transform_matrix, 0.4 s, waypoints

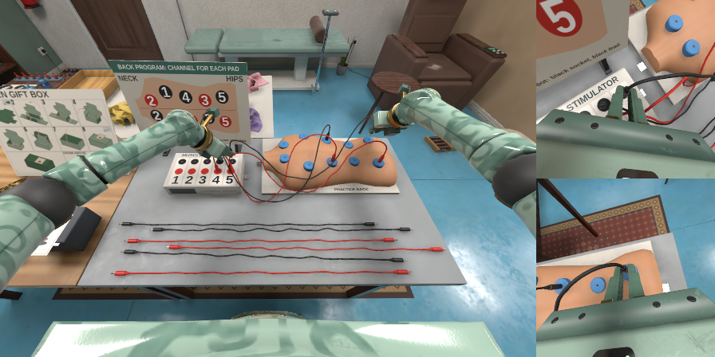R 708 -388 131, 57 1 -82, 1 -100 0, 10. L 614 136 109, 40 -39 -83, -70 -71 0, 10. Base. Head 0 53. Camera 131 0 594, 61 0 -79, 0 -100 0
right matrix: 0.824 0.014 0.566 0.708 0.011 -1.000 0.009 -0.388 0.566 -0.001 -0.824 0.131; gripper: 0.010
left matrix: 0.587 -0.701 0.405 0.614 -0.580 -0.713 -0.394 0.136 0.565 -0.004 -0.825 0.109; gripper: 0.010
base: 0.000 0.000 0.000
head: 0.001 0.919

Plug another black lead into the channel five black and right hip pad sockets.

right matrix: 0.825 0.016 0.565 0.707 0.014 -1.000 0.007 -0.390 0.565 0.002 -0.825 0.126; gripper: 0.000
left matrix: 0.587 -0.701 0.405 0.614 -0.580 -0.713 -0.393 0.137 0.564 -0.004 -0.826 0.102; gripper: 0.000
head: 0.006 0.916
